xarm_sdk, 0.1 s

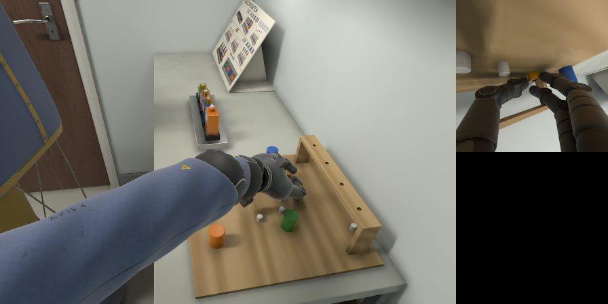R 868 -29 34, 47 69 -55, -67 68 28, 9, tips 0 -17 177, 15 23 179, -15 5 176. Base. Camera 739 -586 531, -4 78 -62, 99 9 5
arm.set_servo_cartesian([868.4, -29.4, 34.2, 152.9, 51.8, -157.5])
arm.set_gripper_position(49)
arm.move_thumb(0.0, -17.2, 176.5)
arm.move_index(15.2, 23.0, 178.7)
arm.move_middle(-15.2, 5.3, 176.1)
base.move(0.0, 0.0, 0.0)

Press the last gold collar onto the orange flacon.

arm.set_servo_cartesian([868.6, -29.5, 33.9, 152.9, 51.8, -157.5])
arm.set_gripper_position(77)
arm.move_thumb(0.0, -20.3, 176.0)
arm.move_index(15.2, 25.6, 178.2)
arm.move_middle(-15.2, 9.9, 176.1)
